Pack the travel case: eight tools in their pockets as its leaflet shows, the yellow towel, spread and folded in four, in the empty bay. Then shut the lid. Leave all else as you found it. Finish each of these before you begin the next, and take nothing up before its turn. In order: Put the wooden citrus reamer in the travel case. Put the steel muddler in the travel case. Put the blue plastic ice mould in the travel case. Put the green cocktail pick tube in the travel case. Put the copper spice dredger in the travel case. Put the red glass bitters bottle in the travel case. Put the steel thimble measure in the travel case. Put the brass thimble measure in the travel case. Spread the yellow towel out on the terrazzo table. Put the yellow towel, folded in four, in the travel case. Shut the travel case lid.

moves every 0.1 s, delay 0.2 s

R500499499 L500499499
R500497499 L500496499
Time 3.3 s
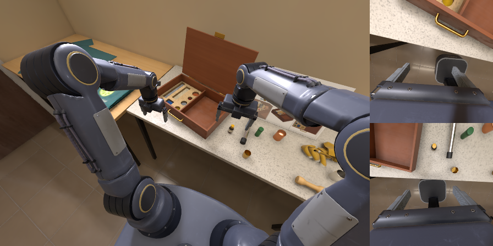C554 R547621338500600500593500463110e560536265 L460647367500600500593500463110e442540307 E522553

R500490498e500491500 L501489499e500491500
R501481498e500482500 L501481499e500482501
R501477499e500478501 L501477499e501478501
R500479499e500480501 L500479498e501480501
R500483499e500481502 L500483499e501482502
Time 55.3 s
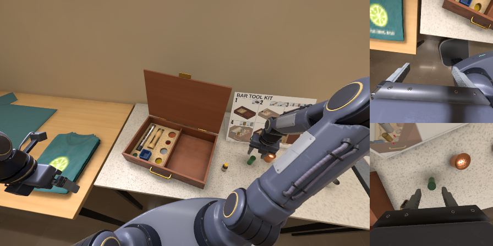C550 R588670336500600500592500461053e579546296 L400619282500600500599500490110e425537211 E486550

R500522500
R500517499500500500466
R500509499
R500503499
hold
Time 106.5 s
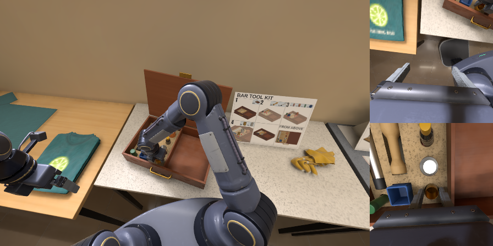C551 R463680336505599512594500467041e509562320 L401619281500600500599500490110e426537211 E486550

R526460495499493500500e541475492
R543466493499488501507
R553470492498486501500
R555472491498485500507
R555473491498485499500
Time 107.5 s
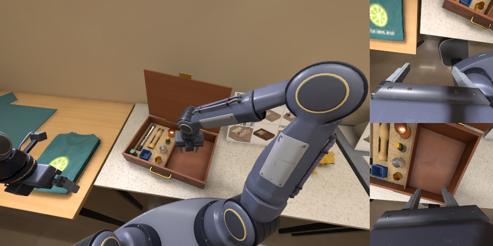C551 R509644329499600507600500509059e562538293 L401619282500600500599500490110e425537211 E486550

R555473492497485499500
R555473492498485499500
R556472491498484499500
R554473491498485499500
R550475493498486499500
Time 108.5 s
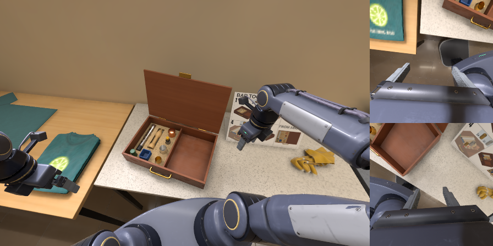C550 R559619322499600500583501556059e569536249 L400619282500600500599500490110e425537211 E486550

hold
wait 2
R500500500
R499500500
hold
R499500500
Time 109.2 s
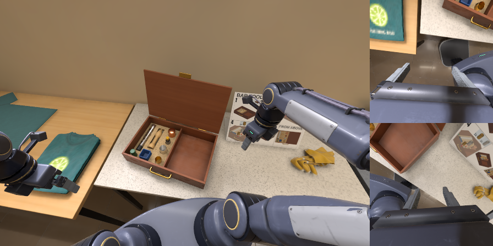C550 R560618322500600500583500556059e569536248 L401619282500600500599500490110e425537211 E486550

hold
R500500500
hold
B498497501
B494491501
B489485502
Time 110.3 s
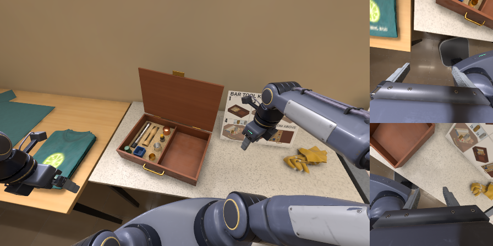C550 R560619322500600500583500556059e568536249 L401619282500600500599500490110e423537212 E486550

B468454508
B466451508
B463446509
B462444509
B459441509
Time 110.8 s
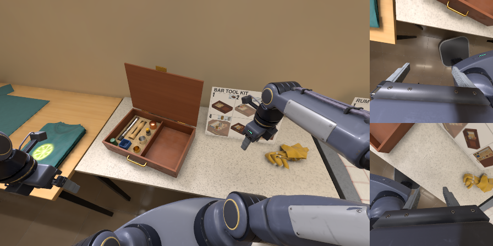C550 R560619322500600500583500556059e570536249 L401619282500600500599500490110e425537211 E486550

B460442509
B459440510
B460442510
B459441510
B461443509
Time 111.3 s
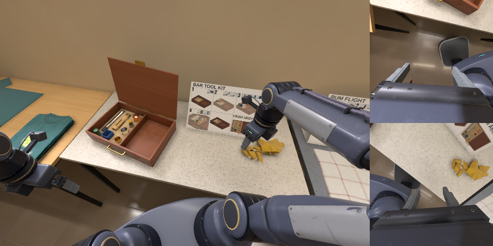C551 R560619322500600500583500556059e570536248 L401619282500600500599500490110e425537211 E486550

B462444509
B464447509
B467451508
B469455507
B472460507
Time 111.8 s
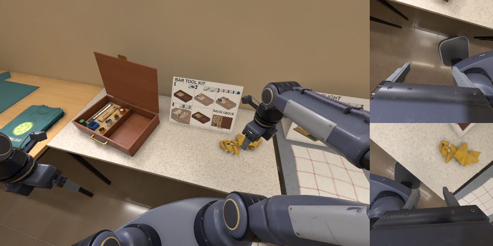C550 R560619322500600500583500556059e566536250 L400618282500600500599500490110e421537212 E486550

B475465506
B480471505
B483475504
B487482503
B492488502
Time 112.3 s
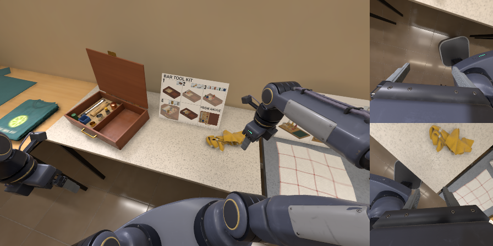C550 R560619322500600500583500556059e567536249 L400618282500600500599500490110e423537212 E486550

B496494501
hold
hold
hold
hold
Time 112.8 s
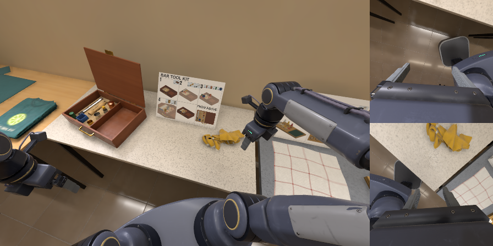C550 R560619322500600500583500556059e569536249 L401619282500600500599500490110e425537211 E486550

L511502505500503501496
L522506511500507502489
L534510518501511503500
L544513523501514503488
L552515528501516504500
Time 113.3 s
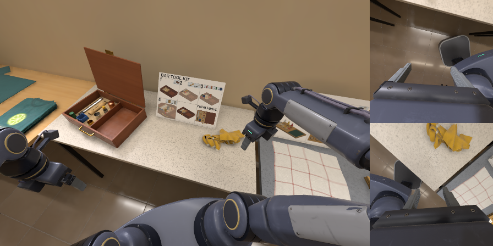C550 R560619322500600500583500556059e569536249 L407620285498600500599502483099e424537212 E486550

L555515530502517504491
L557516531502517504500
L558516531502518503492
L558516531503518503500
L557516530503517503492
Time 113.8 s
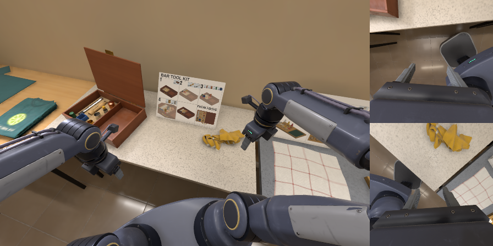C550 R560619322500600500583500556059e569536249 L435629301490599504588511454076e417535229 E486550

L559516531503518503500
R501501501 L559516532504518503491
R504506508500501500500 L557516532504518502500
R508513516500502500495 L557516531504518502492
R513523527500504500500 L558516532505518502500
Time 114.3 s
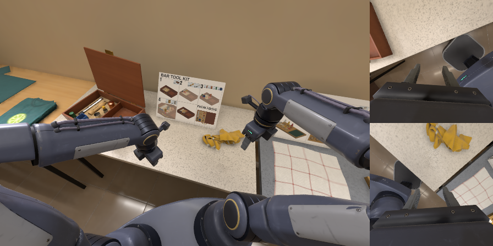C551 R560619323500600500583500556059e569536249 L465638317486598513568519429057e422537264 E486550

R517529536500505500489 L557515531505517502494
R520534543500506500500 L558515532505517502500
R522536545501506500494 L557515532505518502497
R522538547501506500500 L558516532505518501500
R521537546501506499496 L557515531505518501500
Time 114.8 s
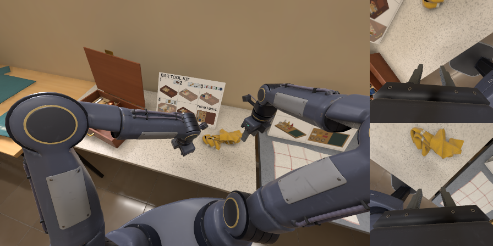C551 R570636344499600499588501548042e570536277 L500647336488596525537528412040e447549292 E486550

R522538547501507499500 L558515531505518501500
R522537547501507500500 L558515531505518500500
R522537547501506500500 L557515532506518500500
R521537547501506499500 L557514532506518500500e537540515
R520535544501506499500 L555514530505517499500
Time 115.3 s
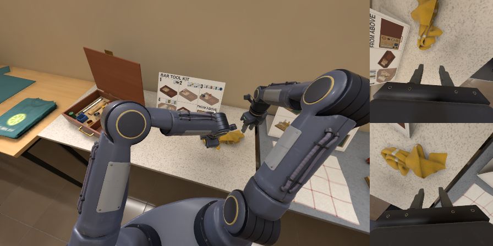C551 R582657369499600499593501537038e573550307 L531656352497594535507535407040e469566302 E486550

R518531540501505500500 L549512527505515499500
R513523530501504500500 L537509520505512499500
R509515520501503499500 L525505514503508499500
R504507510 L512501508502504499500
hold
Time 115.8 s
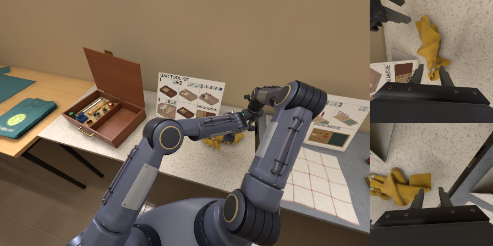C551 R589672387500600499596501530038e575566323 L553663364506591541486541410040e482582305 E486550

R499499500501500500500
L499499500
hold
hold
hold
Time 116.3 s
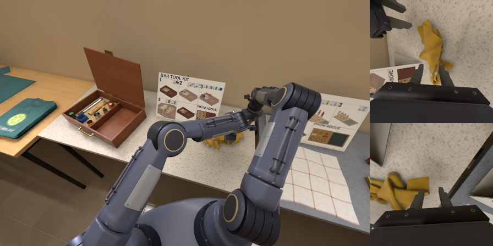C551 R590673389500600500596500529038e576570325 L555663366507591541484542411040e485585305 E486550

hold
R499498498
R499497498 L499497498
R499497498
L499498498
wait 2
R497508498500503500500 L500509502500501500500
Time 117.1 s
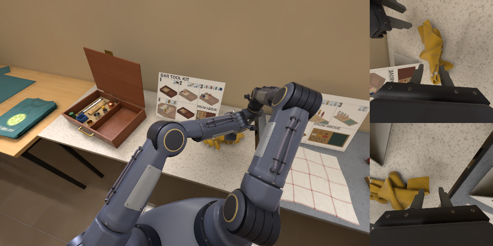C551 R590673388500600500596500529038e576569325 L555662366507591542484542411040e485585305 E486550

R494518497500506500500 L501520505
R492528497500507500500 L501529508500501500500
R492530498501507500500 L502532508
R494528498501505500500 L501531505
R497521498 L500524501501501500500
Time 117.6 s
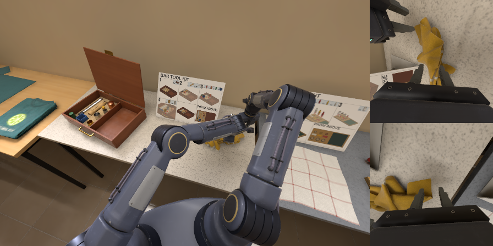C551 R588684388500600500598500519038e575574329 L556674369508591541483542411040e488594307 E486550

R499514498500501500500 L499515499
R499509499 L499510499
L499504499
R499501499500500500491 L499501499500500500492
R498501498 L500498501
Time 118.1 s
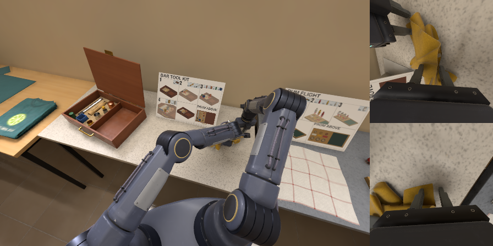C551 R587691388500600500599500517038e575578331 L556683370508591542482542411040e489599307 E486550

R496501498500500500484 L500498502500500500484
R495501498 L500497502
R495501498500500499477 L500497502500500500490
R496501498 L500496503500500499490
R496501497500499500493 L500497503500500499493
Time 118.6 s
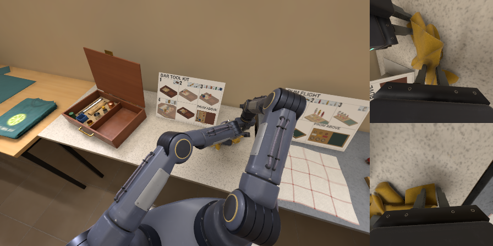C551 R585691388500600500599500517015e574578331 L556682371508591541482542411014e490601307 E486550

R495501497500499500493 L500497503500500500493
R496501497499500500495 L500497502500500500495
R494501497499500500500 L500497502
R494500498 L500497503
hold
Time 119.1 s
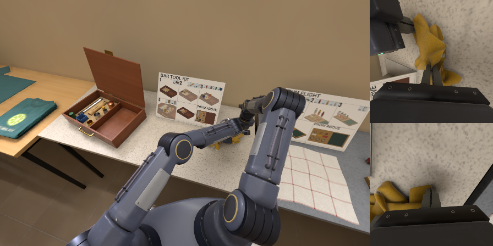C551 R584691387499600500599500517003e574577331 L557681373509591541482542411005e490602307 E486550

hold
L499498499
hold
hold
hold
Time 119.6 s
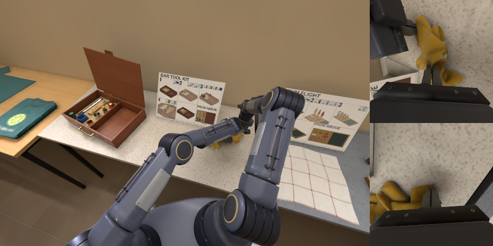C551 R583691387500600500598500517003e573577331 L557680374509591541482542411003e491602307 E486550

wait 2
R498493497499505505500 L498494494498494498500
R497486495499510510500 L496489489495487496500
R497477494498515515500 L494484483493481494500
R496471493497520520500 L493480479491477493500e492485502
R495469494497522522500 L492478478489475492500
R495468494497521522500 L492479478489474492500
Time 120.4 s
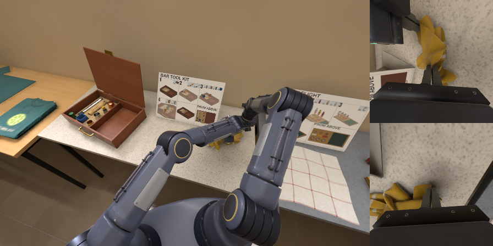C551 R582684385483598499598517499003e580575326 L555675369507593536505535407003e488596307 E486550

R495466494497521522500 L492477478489473492500
R495464495498522523500 L492475476489472492500
R494459496499520522500 L491470472489472492500
R493454497501517520500 L490465469489473493500
R490452497503512515500 L489459468490477496500
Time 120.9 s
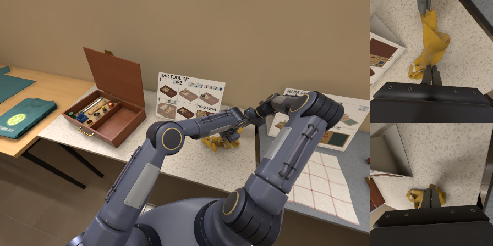C551 R580666383446584509576553462003e591571315 L552663357508598520554513417003e480583307 E486550

R489452498506507510500 L488456467492481499500
R488453500508502505500 L488455466493485501500
R487454501509499502500 L488455467494488503500e490475487
R487455501509498501500 L489455469495489503500e491477486
R487453501509497500500 L489453470496490502500e491477484
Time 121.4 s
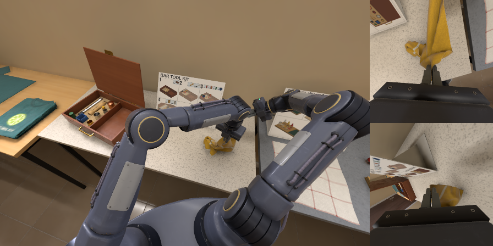C551 R575643383433570524557569456003e591561306 L547643342507599509580500440003e474568302 E486550

R487450502509498499500 L490451471497490501500e491477483
R487448503509499499500 L491450473497491500500
R489446504509499499500 L493449475497492498500
R491446506509500498500 L494449477497492497500
R491446508508501497500 L496448479498493495500
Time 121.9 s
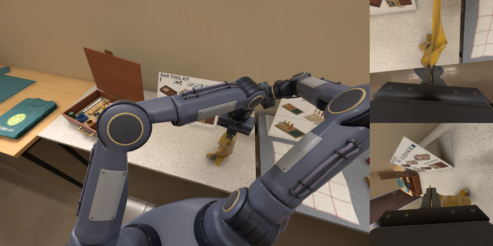C551 R566616382430565529559576471003e584548294 L542615329506600507591497458003e466553291 E486550

R491445509508502497500 L497447481499494494500
R492447509507503498500 L498449482500495494500
R494453509506503498500 L499454483499496494500
R496464508506503498500 L500464486499497495500
R494475501503500499500 L499474496501497496500
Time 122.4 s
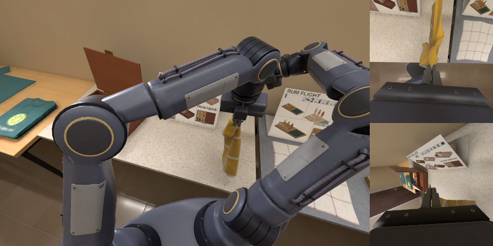C551 R560588384431564535561577480003e579543288 L541588322517598511595487470003e462545283 E486550

R496485500 L499486498501498498500
hold
L500499499
hold
hold
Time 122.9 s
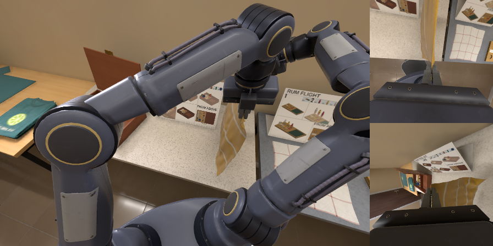C551 R558579385432563537562577482003e578542287 L541579321520597512595483474003e461544281 E486550

hold
hold
hold
R499511500500500496500 L499511498497501501500
R498523500498500492500 L497523499493502502500e499509514
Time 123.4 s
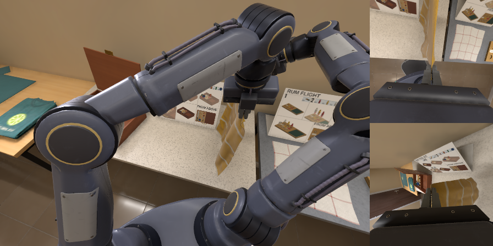C551 R558579385432563537562577482003e578542287 L541578321520597512595483474003e461544281 E486550

R493535502496500488500 L492535501491502503500
R486543505495500486500 L484542503491502504500
R475545507495499488500 L474544505493501504500
R467542508495498490500 L466542507496501504500
R462538509495498491500 L461539508499501504500
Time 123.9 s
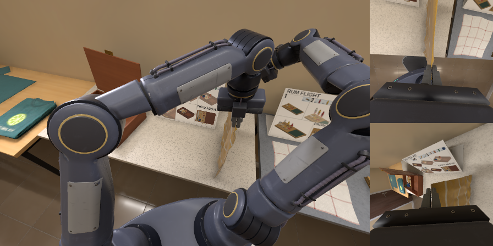C551 R555592386442575533573566479003e576542289 L538592322516599500595485473003e459547287 E486550

R461536510495498492500 L460537508501500504500
R460537510494498493500 L459536508502500504500
R460537510495498493500e488514532 L459536509501500504500e476502503
R461536510495499493500e485516533 L459535509501500504500e478504505
R461535511495499493500 L459535509501500505500
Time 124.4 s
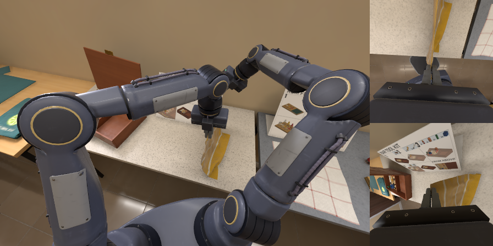C551 R536614392454586522583551476003e572546303 L518614327509600498596491473003e446547289 E486550

R460535510496498493500 L459536508502500505500
R460536510497498494500 L459537508502500506500
R460535510498499496500 L459536508503499508500
R460536510498500497500 L458536509503500510500
R461535510499500497500 L458535508503500511500
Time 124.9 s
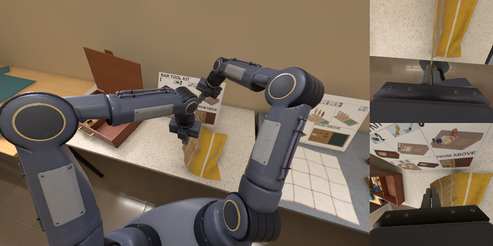C551 R515634397464592512589538475003e561555320 L497634332500600500596500472003e436549290 E486550

R460535510 L458536508503500512500
R459536509 L458536508504500513500e503510512
R461535510 L459535508504500513500e504511513
R462534510503501501500 L460534508504500511500e503512513
R463532510504502502500 L461533508503500509500
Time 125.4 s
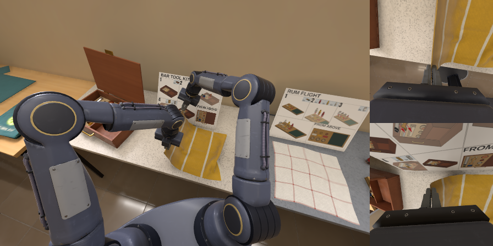C551 R493654402467594509591534475003e546568333 L475654337481598506594520473003e435552294 E486550

R465531510506502503500 L462532508502500506500
R467530510507502504500 L464530508501500504500
R467530510507503504500 L465530509
R468528511507503504500 L466529509
R469527511508503504500 L466528509
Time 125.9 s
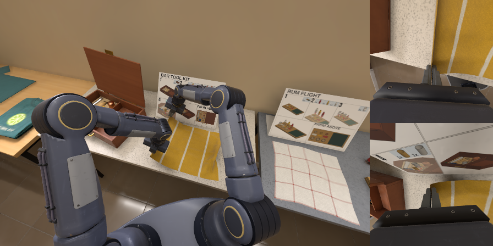C551 R473672407464592515589539475003e532582340 L455672342467594509591534474003e434559300 E486550

R471526510508503504500 L468527508
R476521508507502504500 L474522506
R484515506505502503500 L481516505
R492507504 L489509502
R498501502
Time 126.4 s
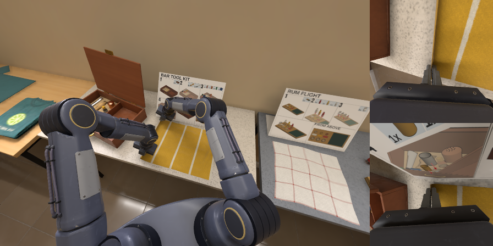C551 R456687411459587527585548476003e522596342 L438686346467594509590534474003e429567306 E486550

hold
hold
hold
R506491500 L503489499
R510479498 L507477498
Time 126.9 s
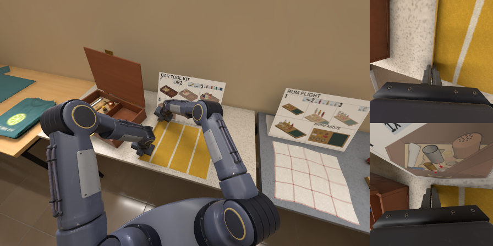C551 R453689413457585530584550477003e519598342 L435689347467594510590534474003e427569307 E486550

R514464498 L511465496e497481486
R518455496 L515458494500500500500e497478482
R523452494499500499500 L520455493500500499500e499478480
R529453492498500497500 L526456491499500497500
R537457490496499494500 L534461489498500494500
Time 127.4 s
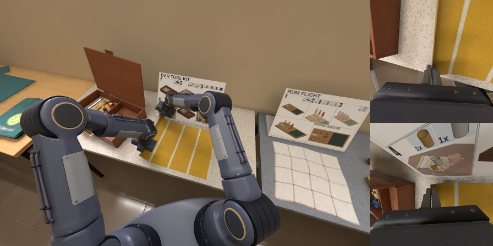C551 R460672410458586529584549476003e527582339 L442671345468594510591533474003e427558298 E486550

R544463488493498492500 L540466487497499491500
R551468486491498490500 L546470485496500489500
R553472485491498489500 L548474484496500489500
R555477484491499489500e521484491 L550480483496500489500
R555484483491499489500 L551487483496500489500
